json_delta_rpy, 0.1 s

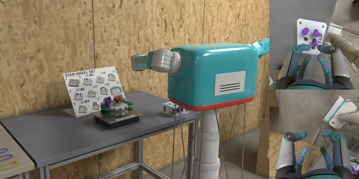R 280 -403 1002, 0 -1 -100, 20 98 -1, 56, tips 0 -35 123, 34 0 123, 0 35 123, -34 0 123. L 359 -45 1005, -1 0 -100, -43 -90 0, 30, tips 0 21 123, 22 0 123, 0 -22 123, -22 0 123. Base. Camera -1126 1016 1494, 86 -44 -25, -45 -89 0

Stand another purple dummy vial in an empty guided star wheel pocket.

{"left": {"position": {"x": 0.0, "y": -0.7, "z": -4.1}}}
